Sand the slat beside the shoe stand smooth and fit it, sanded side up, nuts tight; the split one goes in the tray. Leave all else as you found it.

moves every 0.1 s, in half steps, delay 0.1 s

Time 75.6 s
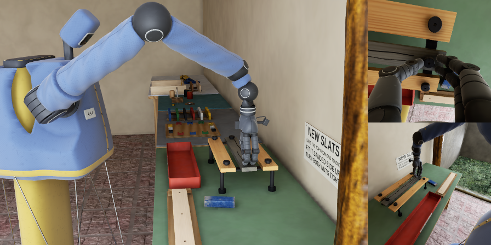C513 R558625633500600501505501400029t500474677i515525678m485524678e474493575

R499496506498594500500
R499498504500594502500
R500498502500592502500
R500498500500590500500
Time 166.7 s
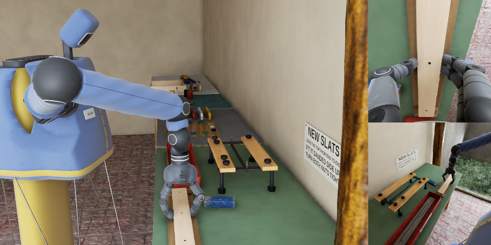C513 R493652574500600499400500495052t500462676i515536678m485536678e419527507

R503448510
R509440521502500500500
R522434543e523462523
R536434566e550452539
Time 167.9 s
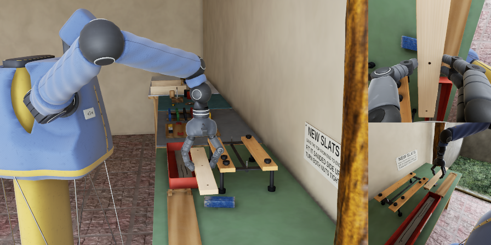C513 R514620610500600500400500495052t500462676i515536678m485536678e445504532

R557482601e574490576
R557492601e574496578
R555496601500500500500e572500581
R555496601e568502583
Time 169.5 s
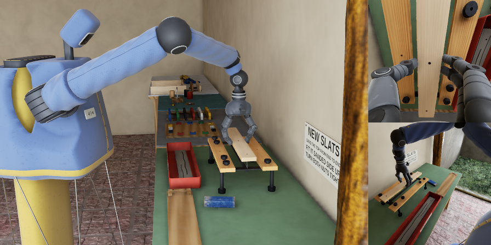C513 R556620680500600500400500495052t500462676i515536678m485536678e490505597

R498498502
hold
hold
hold
R498498502
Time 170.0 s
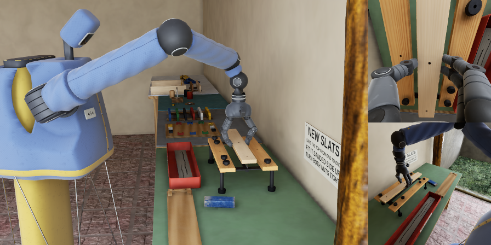C513 R556621680500600500400500495052t500462676i515536678m485536678e490505597

R498502502
R498506502
R498508502
R498508502
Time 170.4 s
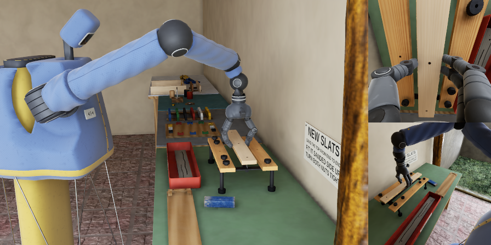C513 R556623680500600500400500495052t500462676i515536678m485536678e490506597

R498508502
R498508502
R498510502
R498510502
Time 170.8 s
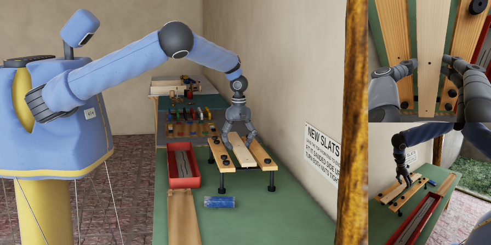C513 R556625680500600500400500495052t500462676i515536678m485536678e491508596

R498508502
R498508502
R498508502
R498508502
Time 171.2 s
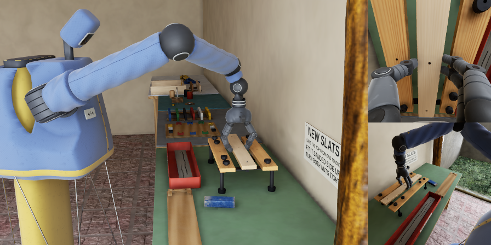C513 R556628680500600500400500495052t500462676i515536678m485536678e492509596

R498508502
R498508502i500477493m500478494
R498508502
hold
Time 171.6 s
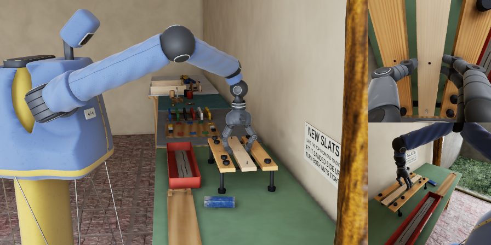C513 R556630680500600500400500495052t500462676i515536678m485536678e492511596

R498496502
hold
hold
hold
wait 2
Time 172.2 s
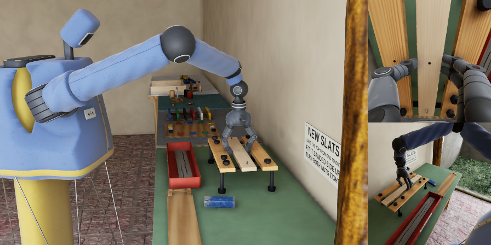C513 R556630680500600500400500495052t500462676i515536678m485536678e492511596

Rt500524493i500480495m500481495
R496496503t500510498i500492498m500492498
Rt500499500i500501500m500501500
R498496502t500498500i500502500m500502500
Rt500498500i500503500m500503500
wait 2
R498478502m500502500
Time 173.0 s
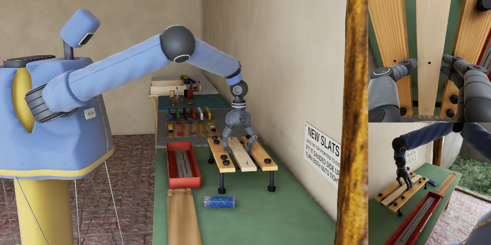C513 R556630680500600500400500495056t500460676i515538678m485538678e492511596

R496458503t500504500i500497500m500497500
R493442497500496500500t500516497i500488498m500488498
R488444488500486500500t500526493i500480496m500479496
R474460461500458500500t500500501i500499501m500499501
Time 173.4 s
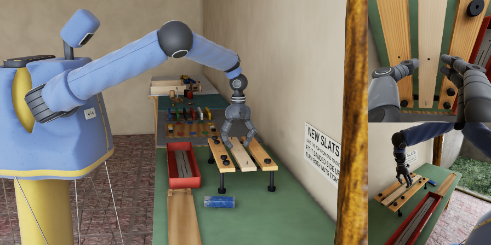C513 R555622679500600500400500493042t500468675i515532677m485533677e490507596

R458482433498430500500t500499503i500499502m500499502e462462445
R448496417500414500500t500498502i500500501m500500501e454462432
R445496415500410500500t500516496i500487497m500487497
R448498419500412500500t500502500i500498500m500498500
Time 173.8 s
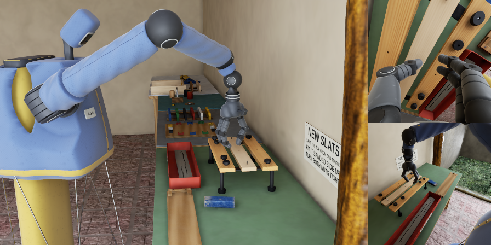C513 R547618665500600500416500446032t500473675i515527677m485527677e482498585

R451498426500418500500t500509498i500492499m500492499
R462500443500436500500t500491503i500505502m500505502
R474502461498458500500
R488502484498480502500
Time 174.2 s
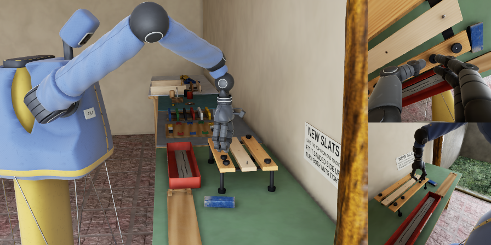C513 R538619651501600501454501411022t500478675i515522677m485522677e472493572

hold
R498498502
R498496502500500500500
hold
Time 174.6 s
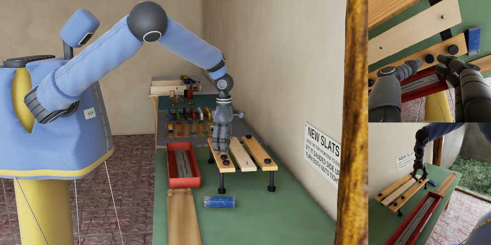C513 R537619649500600500459500409032t500472676i515526678m485526678e471493570

R498498502
R499508504e505502507
R501516506498500498500e509508509
R501520506e511514505
